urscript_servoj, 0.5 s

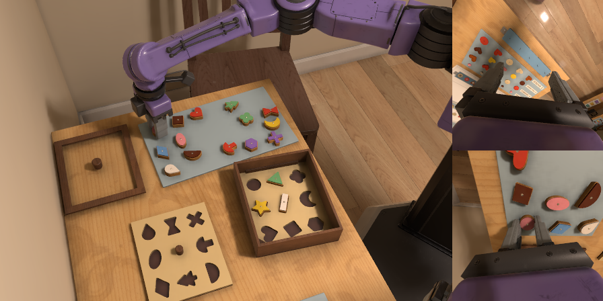R joints 95 79 73 52 -52 -97 21, 430 -707 825, 0 0 -100, 33 94 0, 30. L joints 132 -9 36 53 9 -99 65, 581 4 1028, 0 0 -100, 0 100 0, 94. Torso joints 669. Base. Camera 921 -141 1694, -49 -36 -80, -59 80 0
servoj([1.6544, 1.3870, 1.2747, 0.9109, -0.9109, -1.6919, 0.3654]) # right
rq_move(174) # right
servoj([2.2968, -0.1511, 0.6353, 0.9289, 0.1511, -1.7212, 1.1267]) # left
rq_move(0) # left
set_torso([0.669])
set_base([0.000, 0.000, 0.0000])

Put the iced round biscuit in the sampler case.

servoj([1.7100, 1.3977, 1.2875, 0.9232, -0.9143, -1.7683, 0.4056]) # right
rq_move(188) # right
servoj([2.2979, -0.1502, 0.6354, 0.9309, 0.1507, -1.7200, 1.1264]) # left
